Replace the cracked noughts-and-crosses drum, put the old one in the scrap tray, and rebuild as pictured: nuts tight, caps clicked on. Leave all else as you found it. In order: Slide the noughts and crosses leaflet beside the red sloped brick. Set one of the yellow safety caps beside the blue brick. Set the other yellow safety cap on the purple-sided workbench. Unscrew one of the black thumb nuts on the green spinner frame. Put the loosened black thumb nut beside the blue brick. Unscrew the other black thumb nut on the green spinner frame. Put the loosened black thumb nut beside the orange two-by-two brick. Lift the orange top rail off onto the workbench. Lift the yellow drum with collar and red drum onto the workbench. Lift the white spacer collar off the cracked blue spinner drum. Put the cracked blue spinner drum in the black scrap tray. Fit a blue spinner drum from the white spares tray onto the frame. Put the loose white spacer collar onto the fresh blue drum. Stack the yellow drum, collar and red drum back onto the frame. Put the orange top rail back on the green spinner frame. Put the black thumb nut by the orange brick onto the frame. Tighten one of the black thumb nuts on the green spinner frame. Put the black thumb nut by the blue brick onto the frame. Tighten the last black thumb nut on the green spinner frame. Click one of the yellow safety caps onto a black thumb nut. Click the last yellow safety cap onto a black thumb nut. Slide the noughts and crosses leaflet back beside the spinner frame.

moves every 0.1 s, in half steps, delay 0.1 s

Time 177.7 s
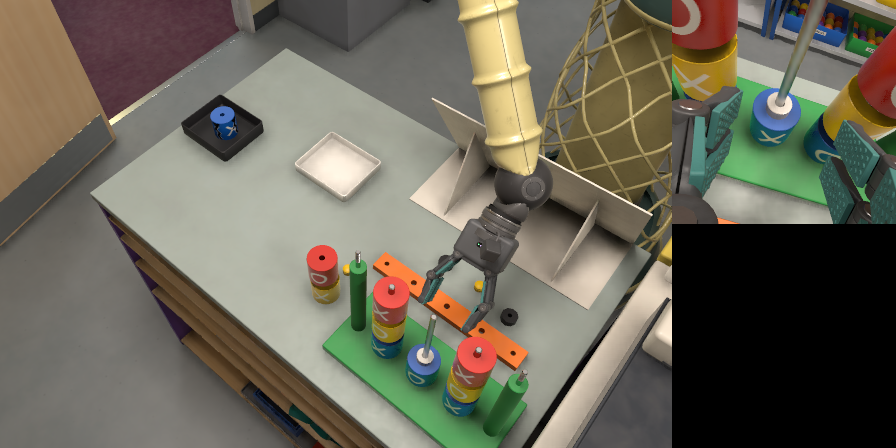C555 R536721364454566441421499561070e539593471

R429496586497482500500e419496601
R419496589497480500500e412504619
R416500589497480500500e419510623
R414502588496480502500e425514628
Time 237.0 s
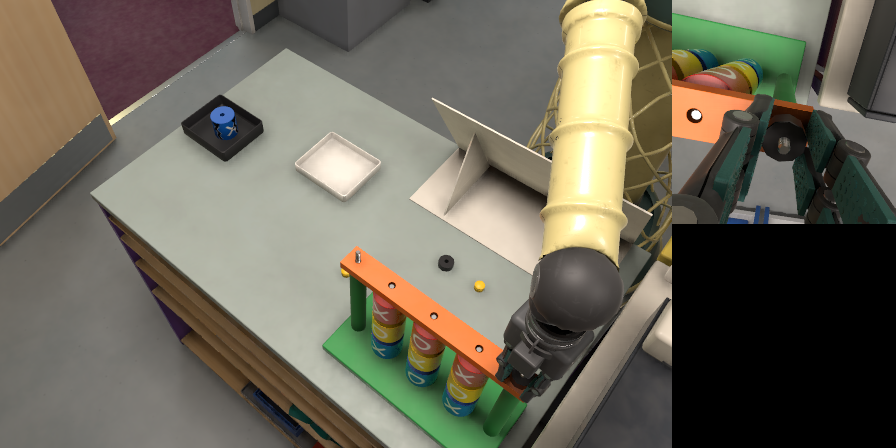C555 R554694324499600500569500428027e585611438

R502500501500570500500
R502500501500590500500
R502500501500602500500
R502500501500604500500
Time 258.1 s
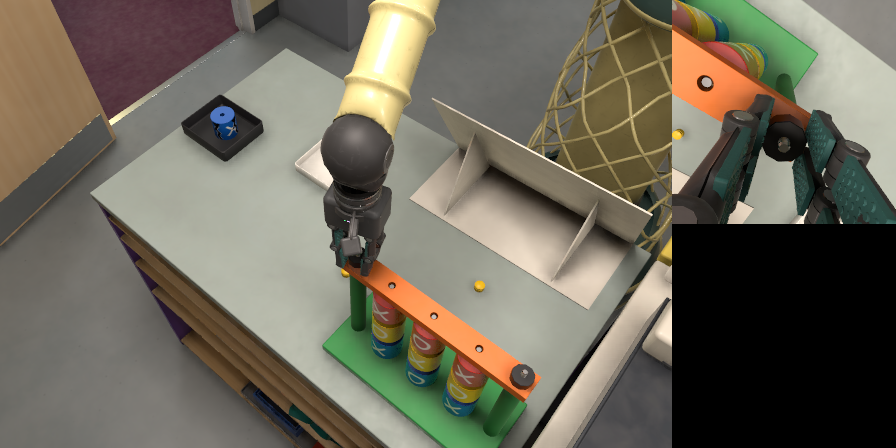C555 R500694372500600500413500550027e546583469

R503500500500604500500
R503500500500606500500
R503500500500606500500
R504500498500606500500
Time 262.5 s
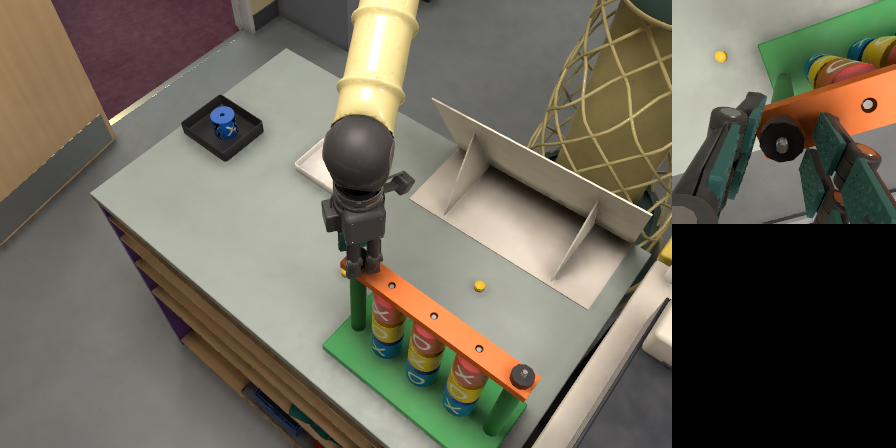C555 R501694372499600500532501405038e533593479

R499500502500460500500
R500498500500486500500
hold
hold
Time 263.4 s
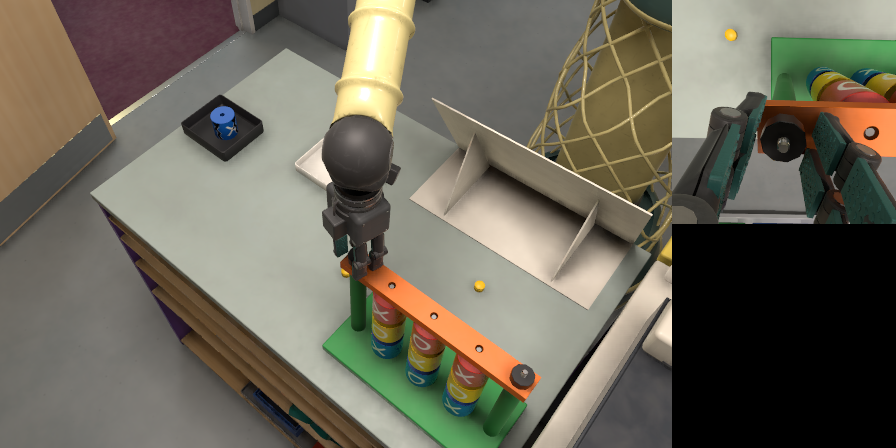C555 R500694372500600500555501417038e531596480

hold
hold
hold
R501498498498514499500
R501498498498542499500
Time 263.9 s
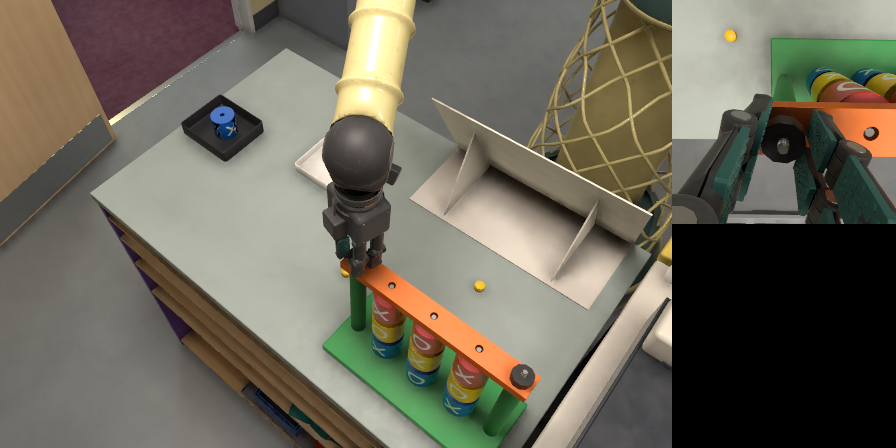C555 R500694372499600500555501417028e531596480

R501498498500570500500
R501498498499592502500
R503498500499602502500
R502498501500606500500e513484490
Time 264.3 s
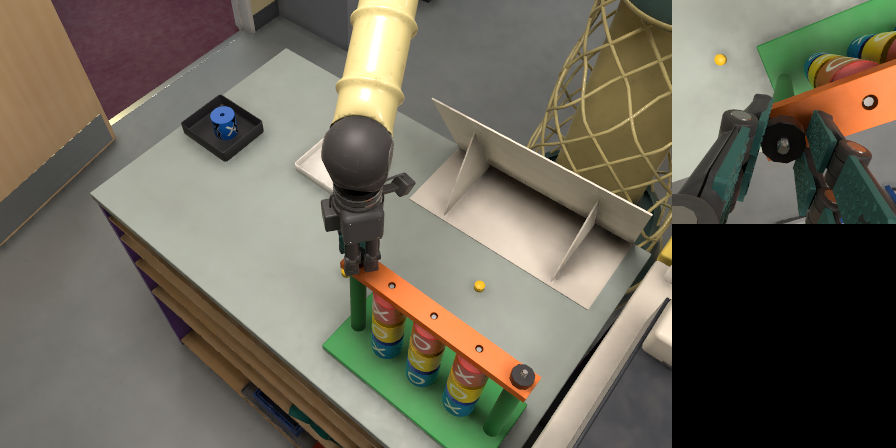C555 R500694372500600500511500401028e533593479

R502500501500606500500
R502500501500606500500
R503500500500606500500
R503500500500606500500
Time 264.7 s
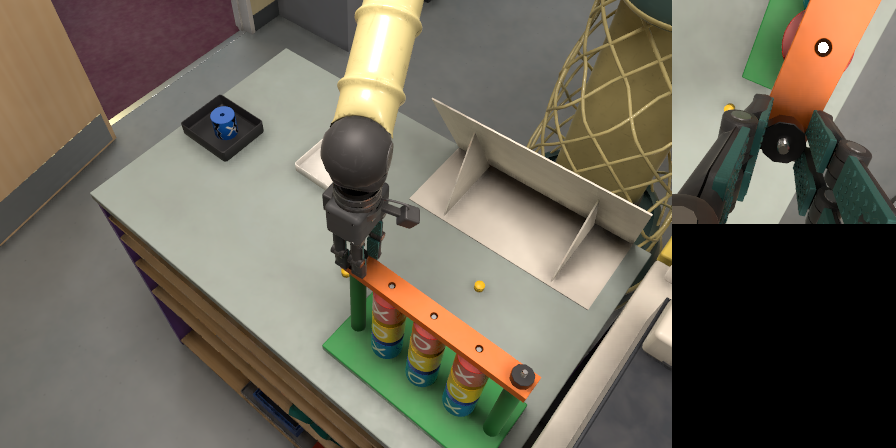C555 R500694372500600500436500423028e537589476

R503500500500606500500e521482487
R503500500500606500500
R503500503500606500500
R504500501502606501500
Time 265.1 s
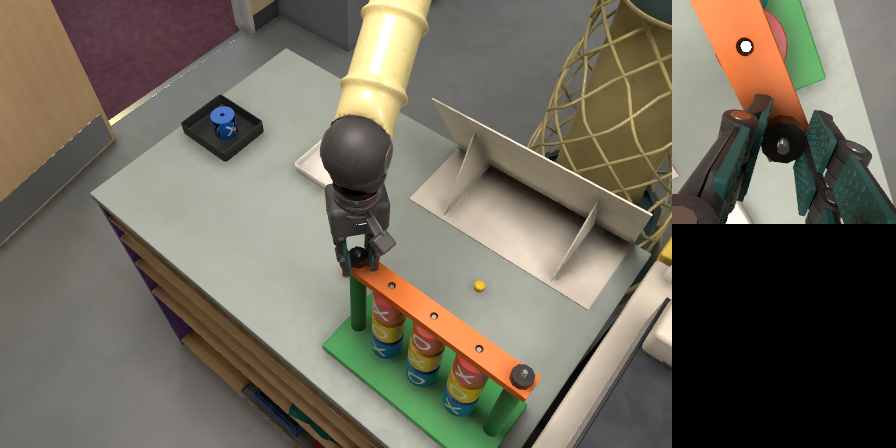C555 R500694372500600500400500492028e542585472

R504500501502606501500e525488482
R504500501500606500500
R504500501500606500500
R504500501500606500500
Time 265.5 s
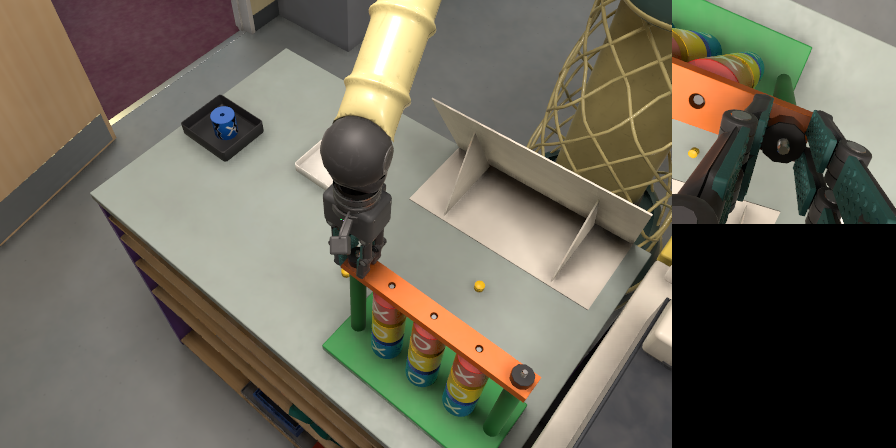C555 R500694372500600500425500566028e547582468

R504500501500606500500
R506500499500606500500
R506500499500606500500
R506500499500604500500
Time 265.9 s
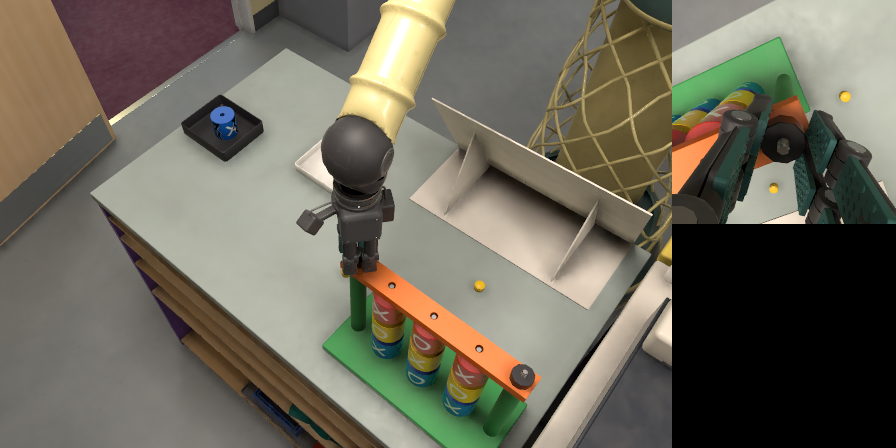C555 R500694372499600500495500600028e555580463

R504500498500604500500
R504500498500606500500e529502480
R504500498500606500500
R504500498500606500500
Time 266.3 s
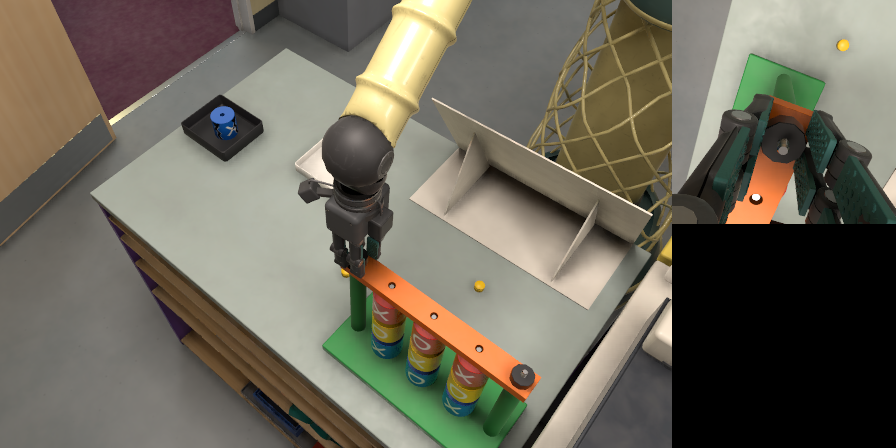C555 R500694372499600500568500574028e562580458

R504500498500598500500
R504500498500584500500
R504500498500556500510
R503500497500526500509
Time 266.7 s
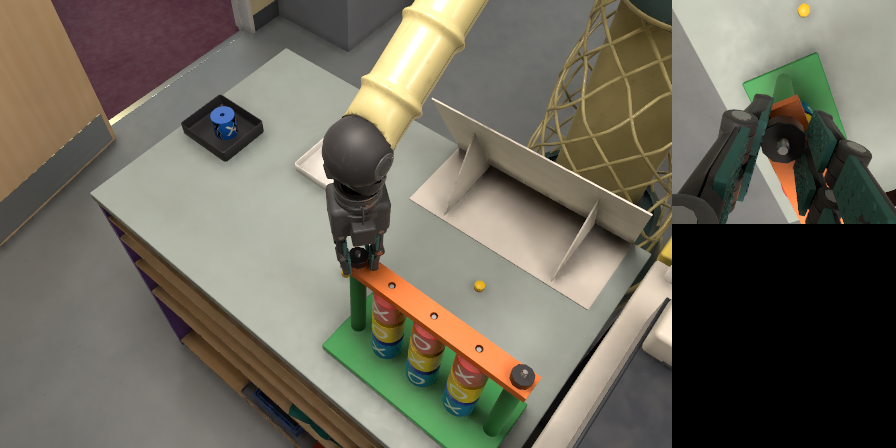C555 R500694372499600500599501510028e568580454

R500500500
hold
R500500503500482500500
R502500501500456500500
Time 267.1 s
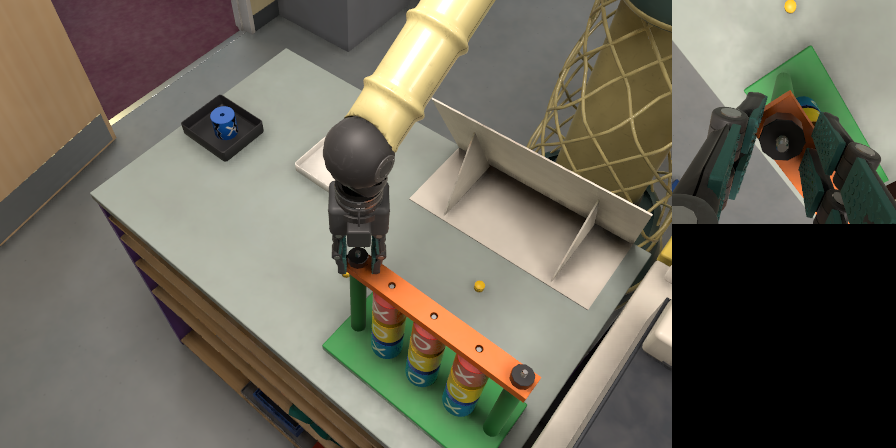C555 R500694372499600500600501498037e570581453

R500498500500430500500
R500498500500408500500
R500498500500398500500
R500500500500396500500e460498526
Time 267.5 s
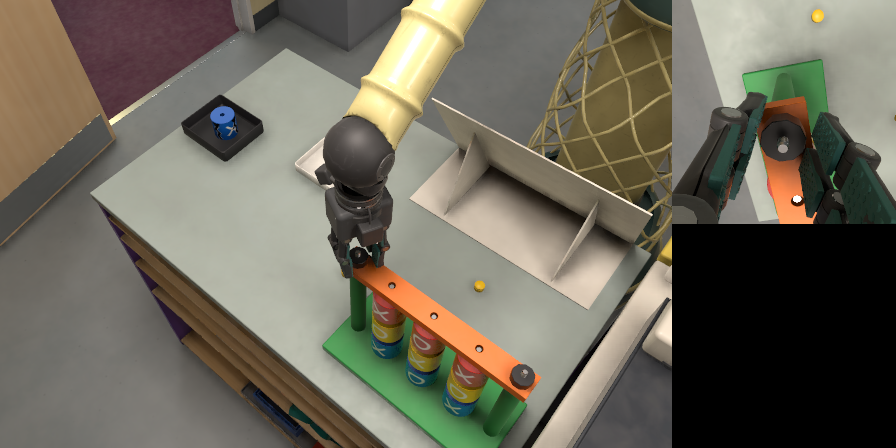C555 R500694372499600500589501546037e566580456

R502500501500394500500
R500498500500394500500
R500498500501394498500
R503500500501394498500
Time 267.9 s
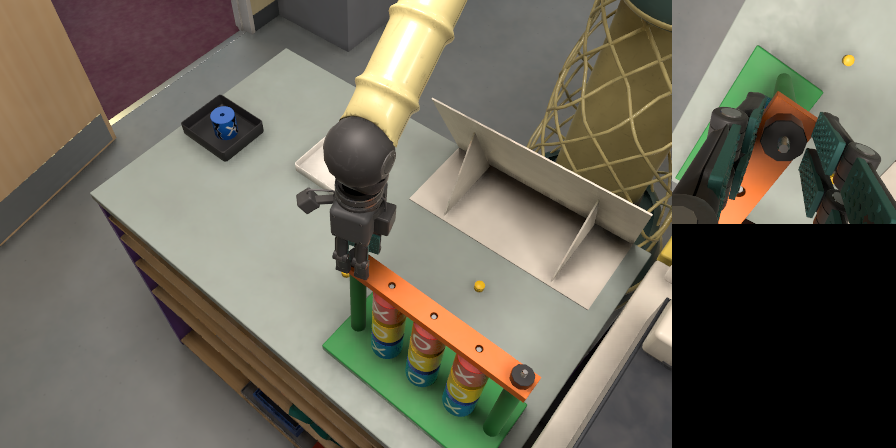C555 R500694372499600500530500596037e558580461

R502500501500394500500
R501498498500394500500
R500498500500394500500
R502500501500394500500e463512526
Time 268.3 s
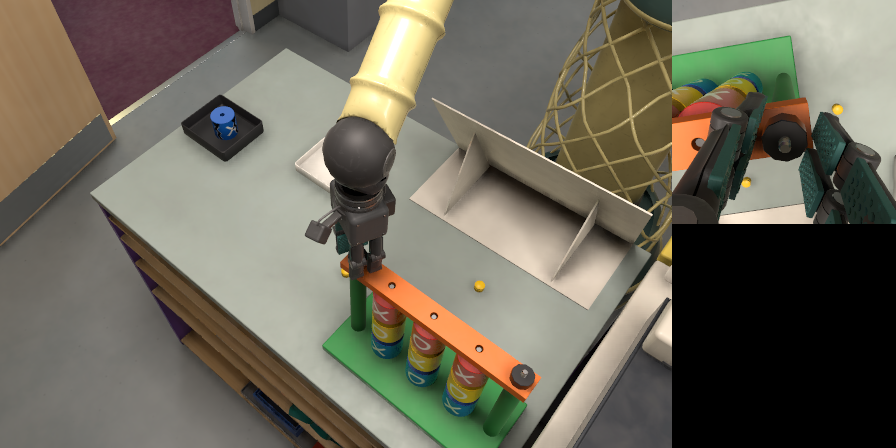C555 R500694372499600500452499588037e551581465

R502500501500396500500
R500500500501396498500
R501500498501394498500
R501500498498394499500
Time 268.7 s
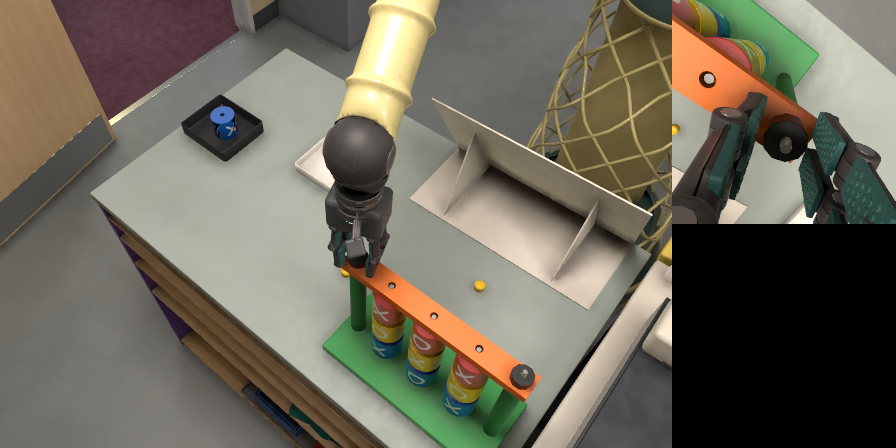C555 R500694372499600500404499527037e545584470

R502498501498394499500
R500500503500396500500
R500500500500394500500e475520518
R501500498500394500500
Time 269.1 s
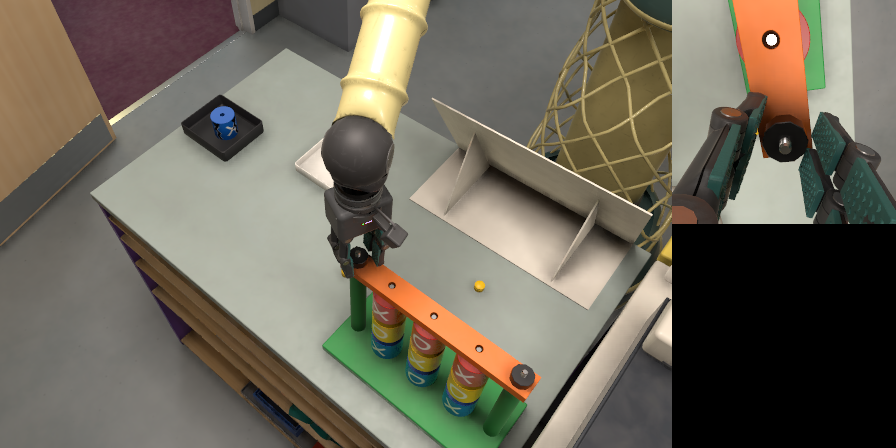C555 R500694372500600500414500450037e539587474

R501500498500396500500
R502500501500396500500
R502498501500394500500e479520519
R502498501500394500500
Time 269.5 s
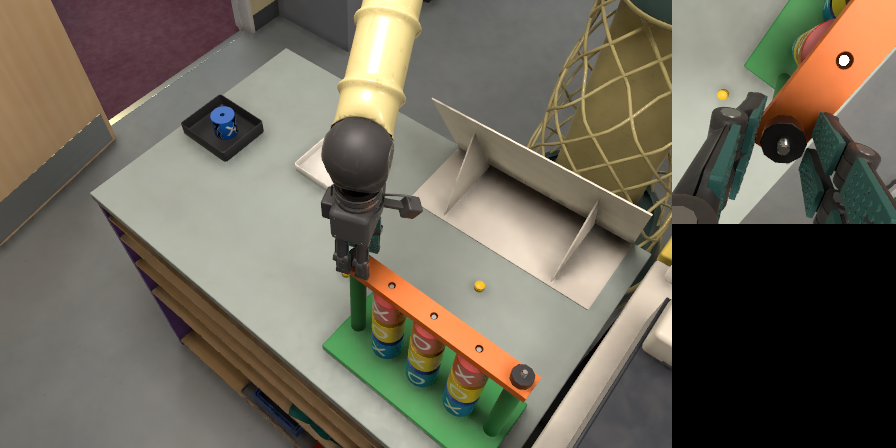C555 R500694372500600500475500403037e535591477

R500500500500404500500
R501500498498418499500
R500500500500442500500
R502498501500474500500
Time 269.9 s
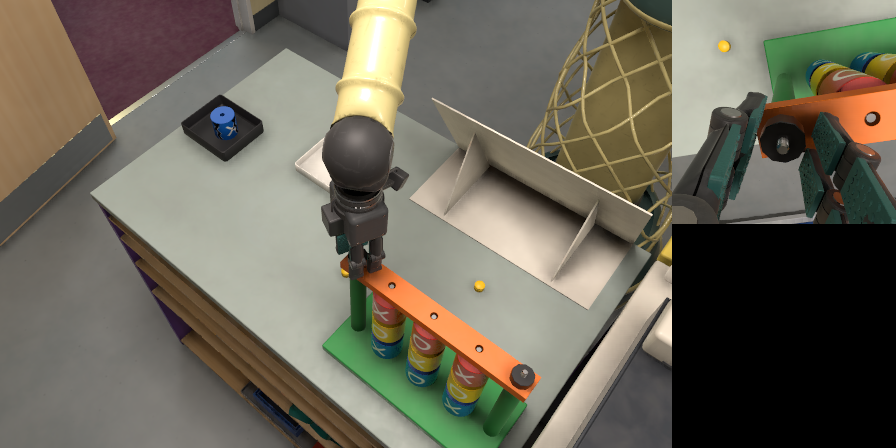C555 R500694372500600500546500411037e532595480

hold
hold
hold
R501500498500500500462
hold
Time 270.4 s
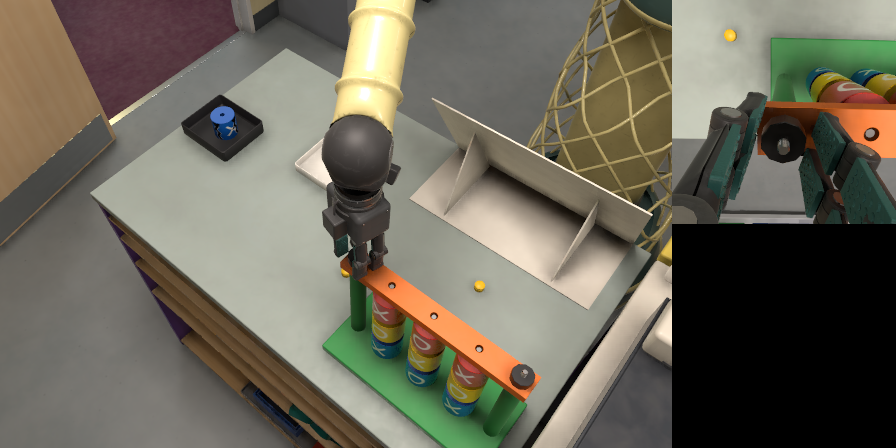C555 R500694372500600500556500417037e531595480

hold
hold
hold
hold
R503498500500516500500
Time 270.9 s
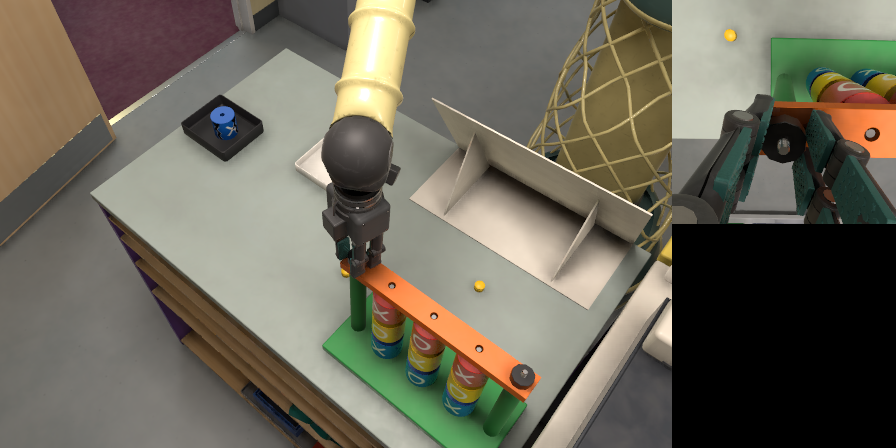C555 R500694372500600500556500417026e531595480

R503498500500544500500e503496497
R503498500500570500500
R503498500500592500500
R503498500500602500500
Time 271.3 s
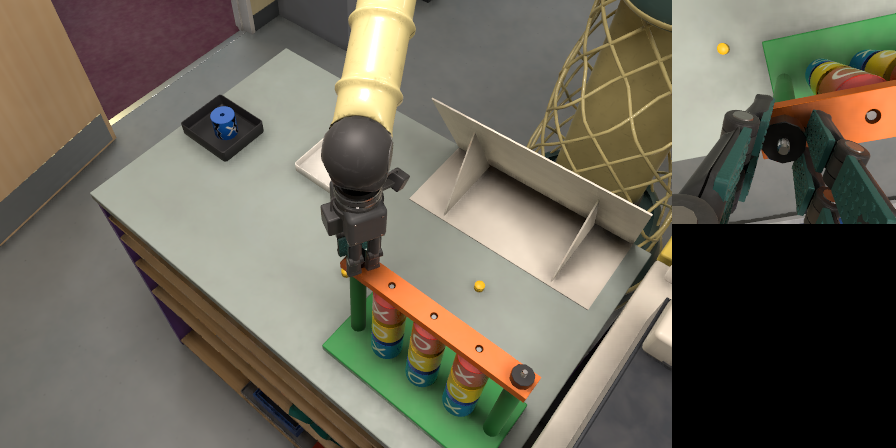C555 R500694372500600500529500404026e532594480

R503498500500606500500e516482490
R503498500500606500500
R503498500500606500500
R503500500502606501500
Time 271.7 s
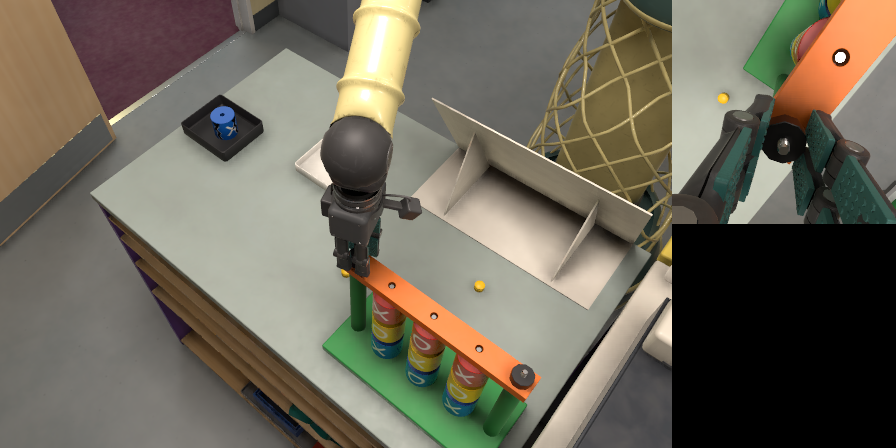C555 R500694372500600500453500412026e536590477

R503500500502606501500e520484488
R503500500502606501500
R502500501500606500500
R503500500500606500500
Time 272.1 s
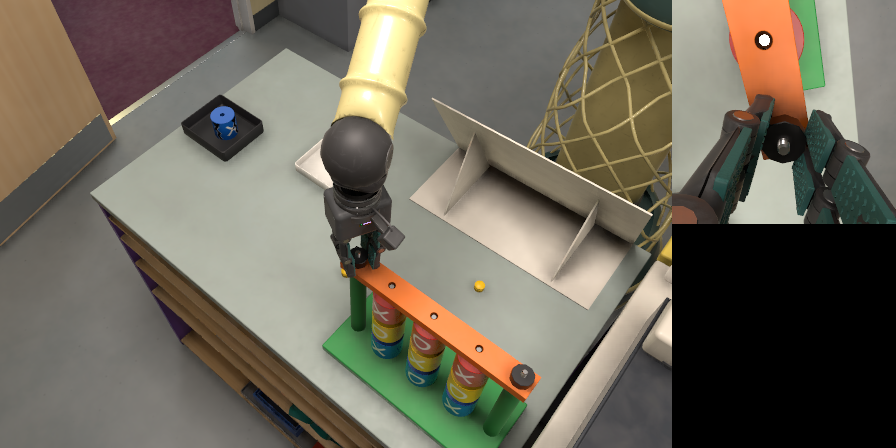C555 R500694372500600500404500473026e540587473

R503498500502604501500
R503498500502606501500
R503498500500606500500
R503498500500606500500e527490480
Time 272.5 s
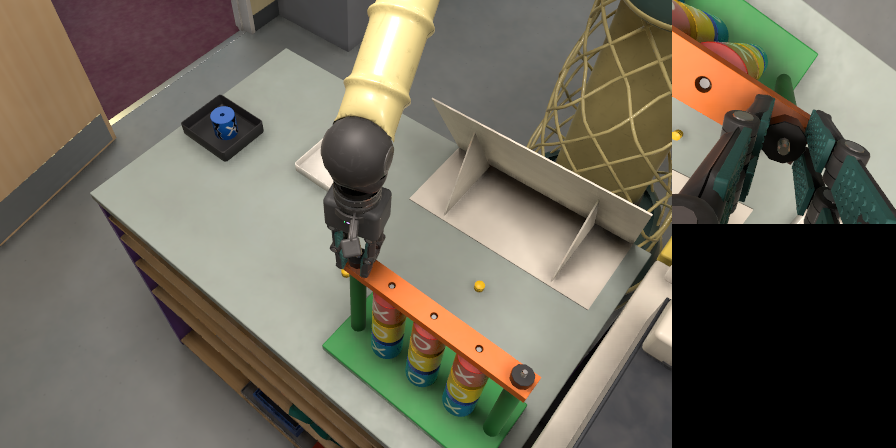C555 R500694372500600500413500550026e546583469

R503500500500606500500
R503500500500606500500
R503500500500606500500
R503500500500606500500
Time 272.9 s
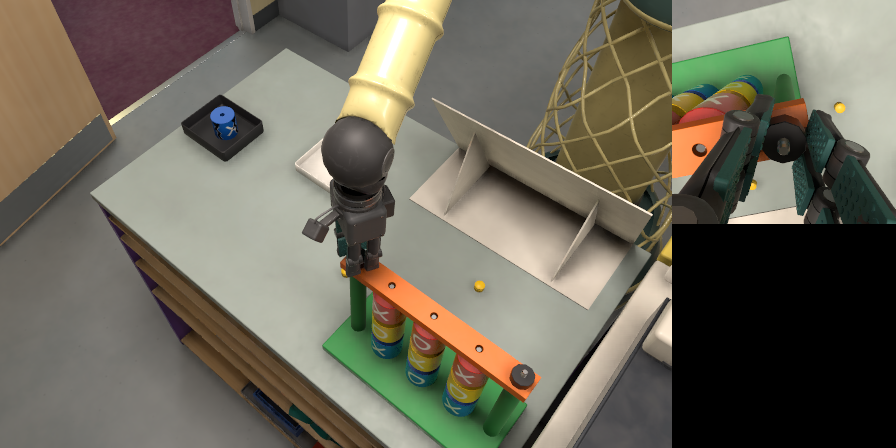C555 R500694372499600500475500597026e553581464

R503500500500606500500
R503500500500604500500e529498480
R503500500500604500500
R503500500500606500500
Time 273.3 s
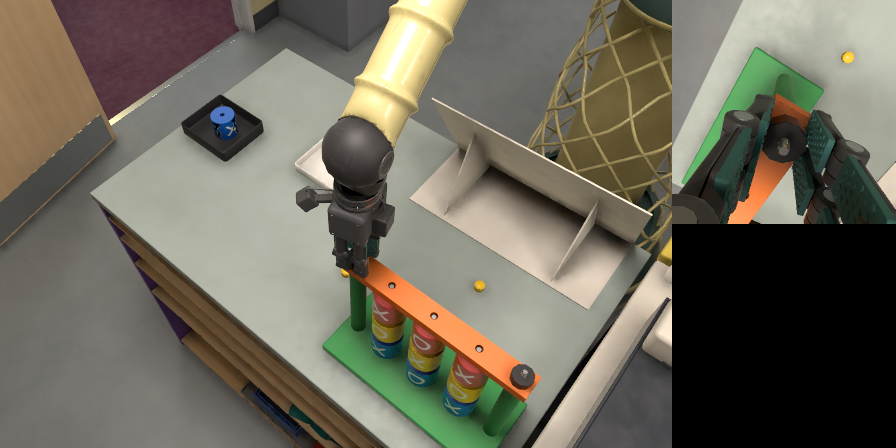C555 R500694372499600500552500585026e560580459

R503500500500606500500
R503500500500596500500
R503500500500582500500
R503500500500556500511
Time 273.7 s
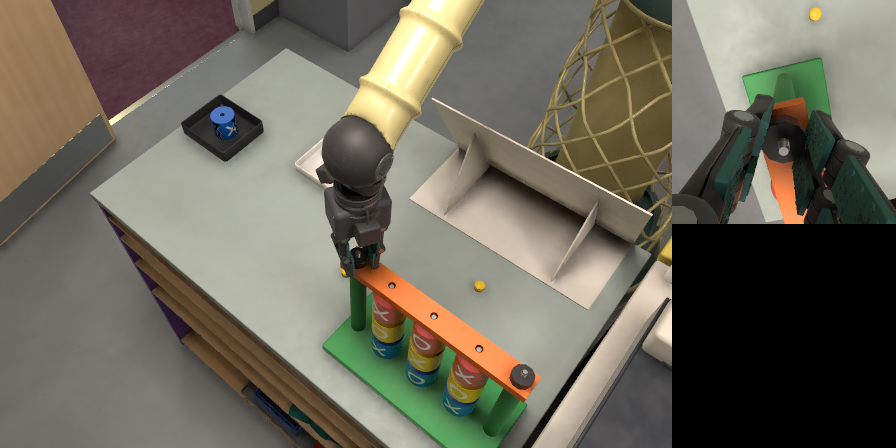C555 R500694372499600500597501525026e567580455

R503500500500526500500
hold
hold
R500500500500484500500
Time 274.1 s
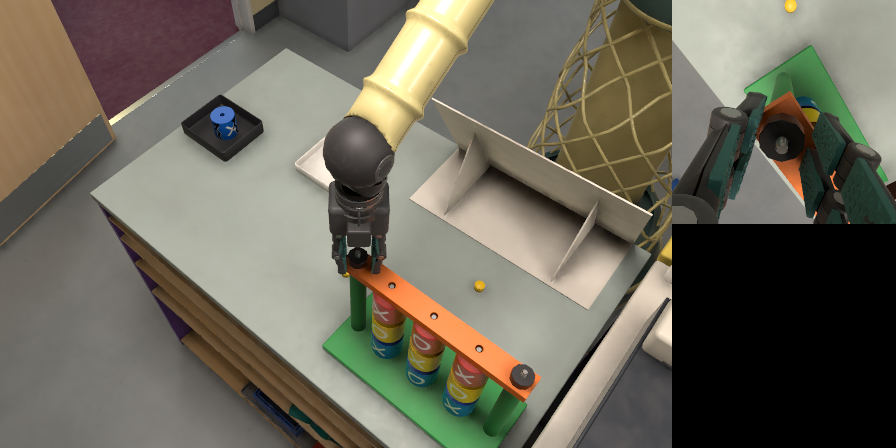C555 R500694372499600500600501499038e570581453

R500498500500456500500
R500498500500430500500
R500498500500410500500e464496522
R500500500500398500500
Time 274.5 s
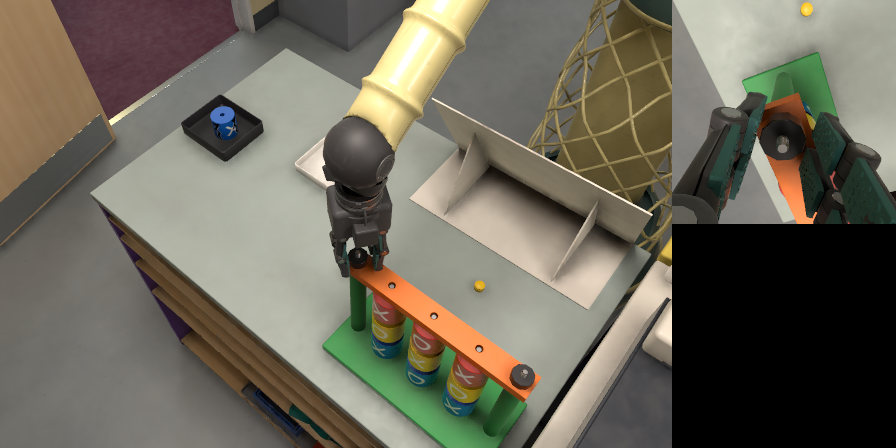C555 R500694372499600500596501528038e567580454

R499498502500394500500
R502498501500394500500
R503498500500394500500
R502500501500394500500
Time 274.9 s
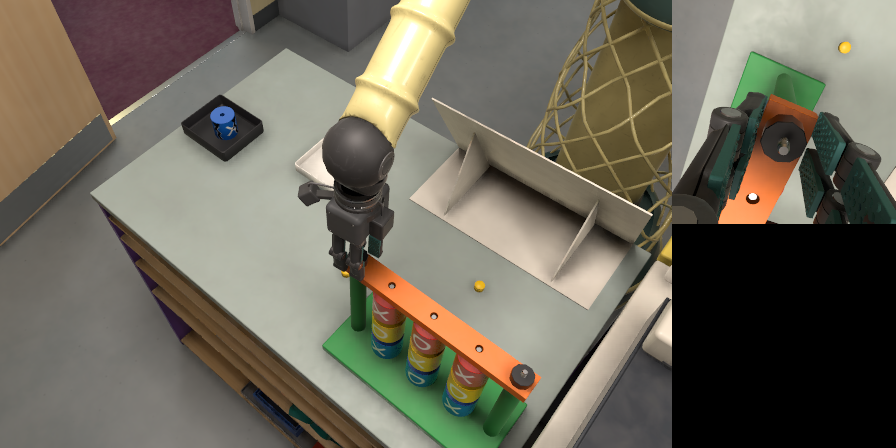C555 R500694372499600500548500588037e559580460

R500500500500394500500
R500500500500396500500e461510525
R501500498500394500500
R500498500500394500500
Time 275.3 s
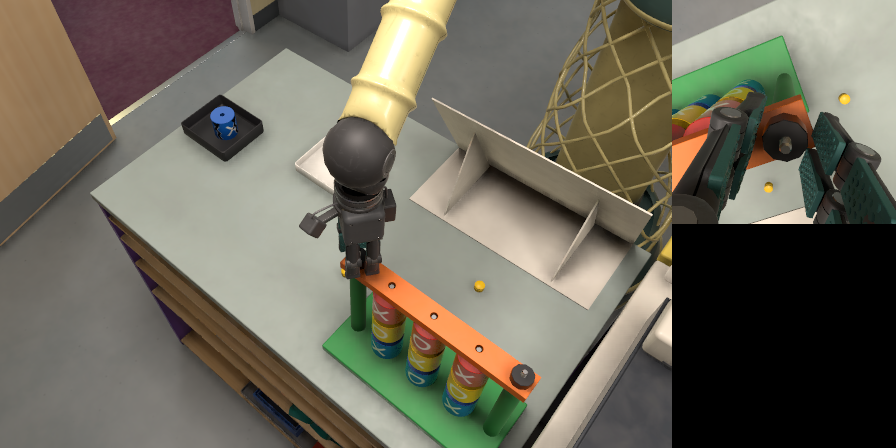C555 R500695372499600500471500596038e552581465

R502498501500394500500
R503500500500394500500
R502500501500394500500
R500500500500396500500
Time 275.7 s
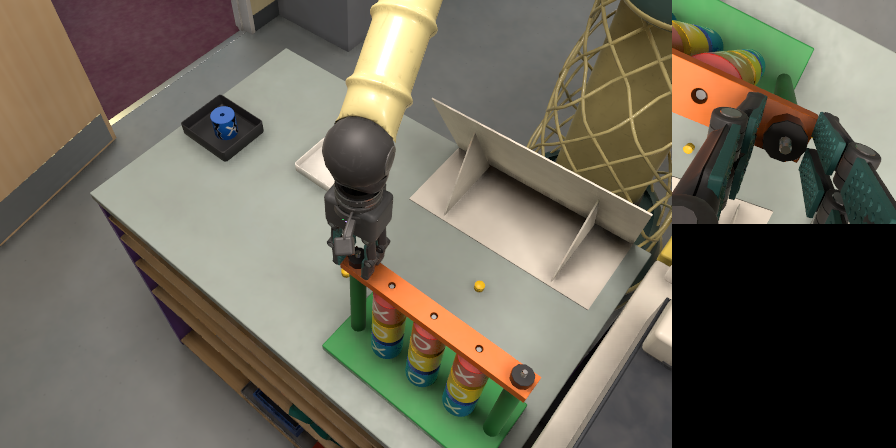C555 R500694372499600500411500545038e546583469

R500500500500396500500e470520517
R503500500500394500500
R502500501500394500500
R500500500500394500500
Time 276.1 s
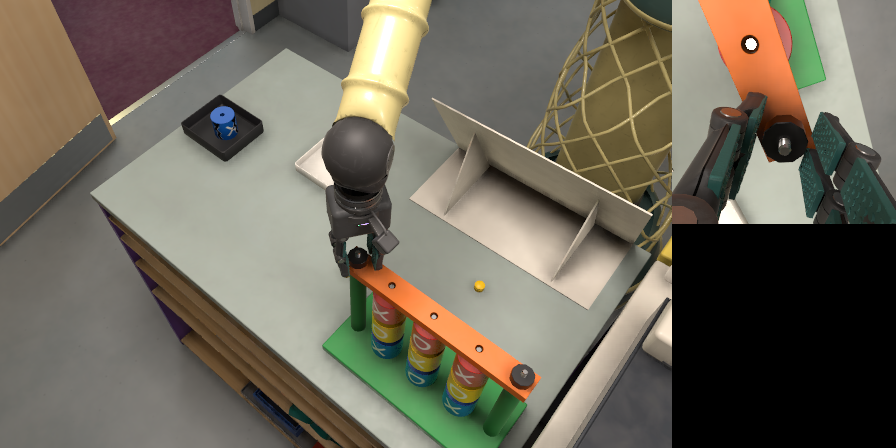C555 R500695372500600500405500468038e540587474

R500498500500394500500e476522514
R501498498500394500500
R500500500500396500500
R502500501500396500500e480520515
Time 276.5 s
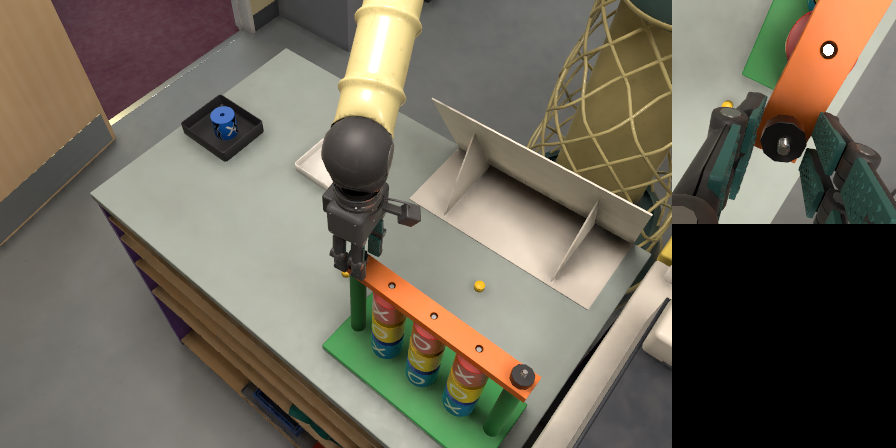C555 R500694372500600500457500410037e535591477

R502498501500394500500
R502500501500402500500
R503500500500418500500
R501500498500444500500
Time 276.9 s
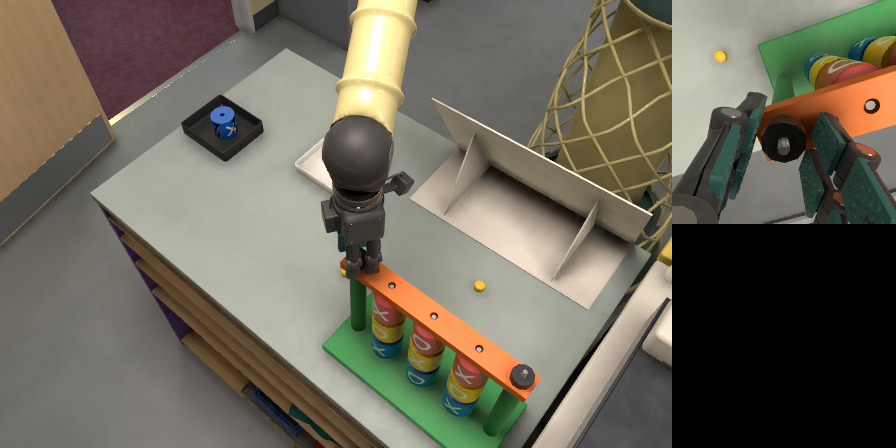C555 R500695372500600500532500405037e532594480

R501498498500474500500
hold
hold
hold
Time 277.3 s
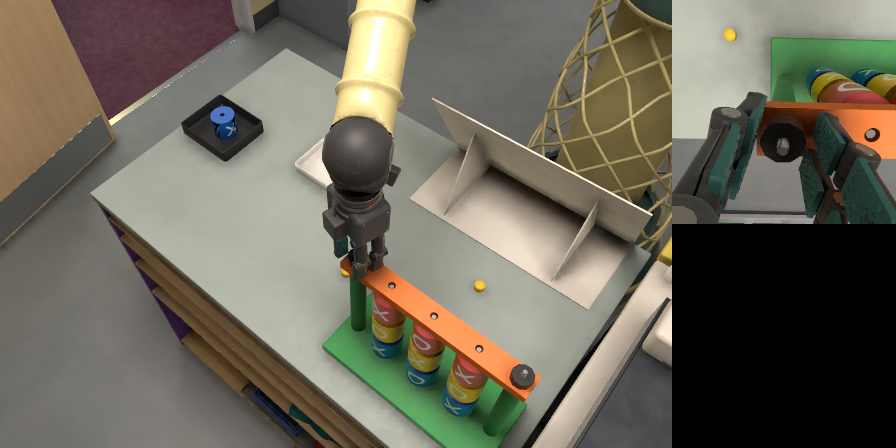C555 R500695372500600500556500417037e531596480

hold
R502500501500500500462
hold
R501498498
hold
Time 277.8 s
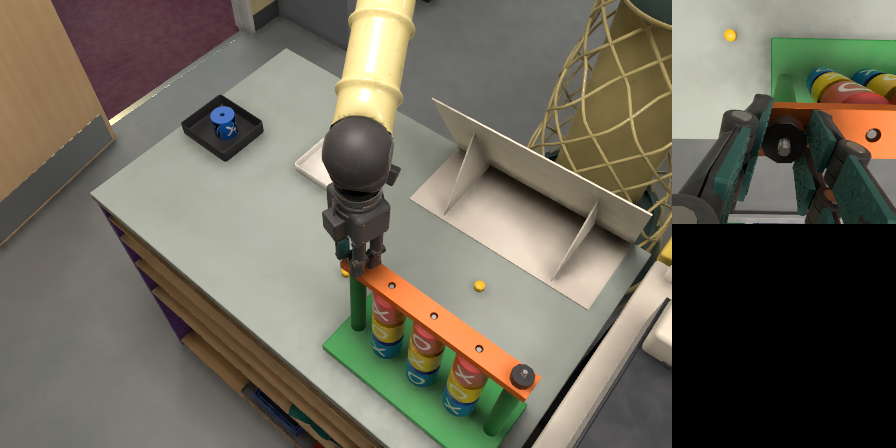C555 R500695372500600500555500417027e531595480

R503498500500516500500e497502503
R503498500500544500500
R503498500500572500500
R503498500500594500500
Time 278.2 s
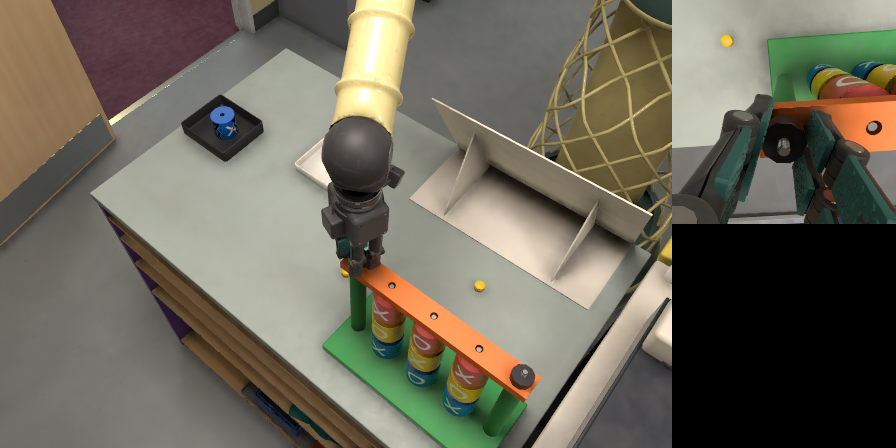C555 R500695372500600500542500409027e531595480

R503498500500606500500
R503498500500608500500e516482490
R503498500500608500500
R502498501500608500500
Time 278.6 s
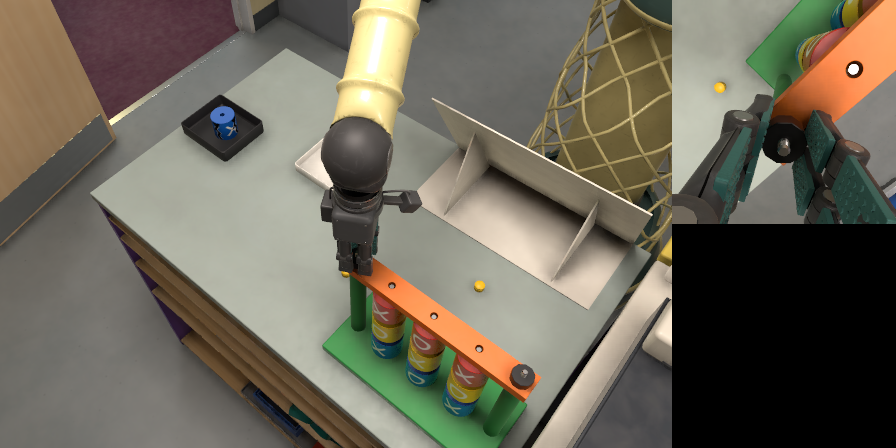C555 R500695372500600500469500405027e535592477

R503498500500610500500
R503498500502610501500e523482485
R503498500502610501500
R503498500500610500500
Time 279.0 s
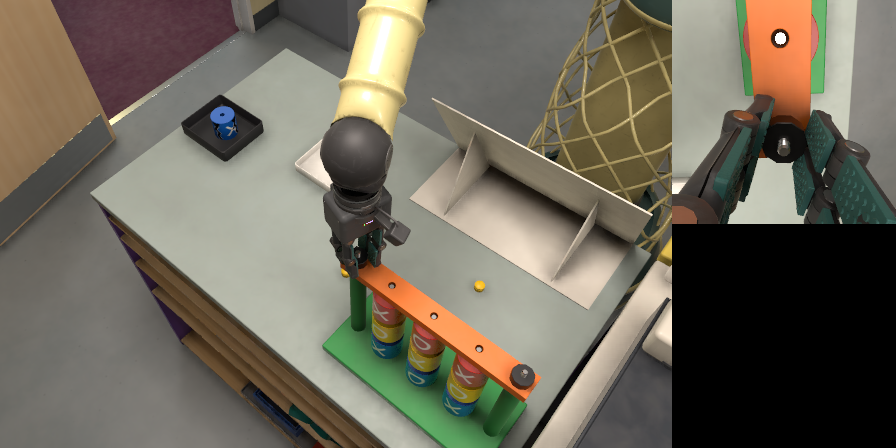C555 R500695372500600500409500458027e539588474

R502498501500610500500
R503498500502608501500
R503498500502608501500e527488480
R503498500500610500500
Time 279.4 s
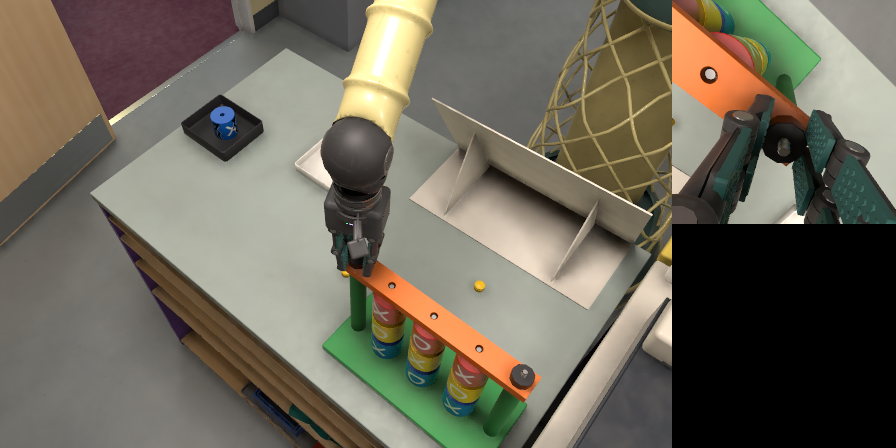C555 R500695372500600500408500538027e545584470

R502498501500610500500
R503498500500610500500
R504498501500608500500
R503498500500608500500
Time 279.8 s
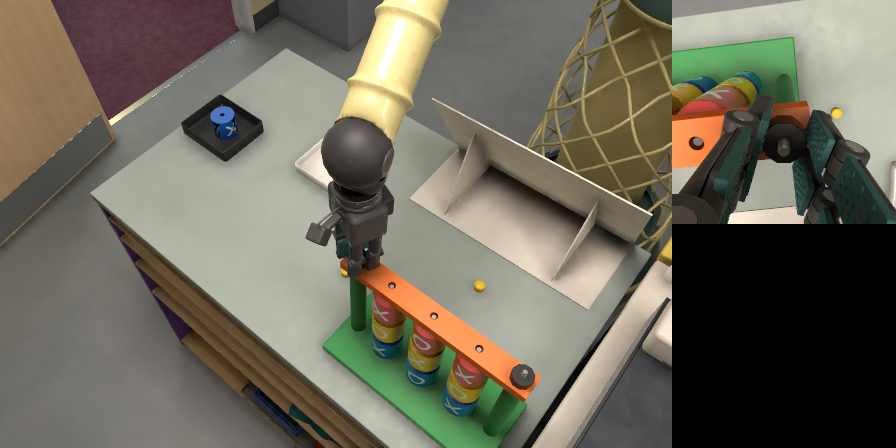C555 R500695372499600500466500594027e551581465

R503498500500602500500
R503498500500588500500
R503498500500572500500
R503498500500560500500e513500490
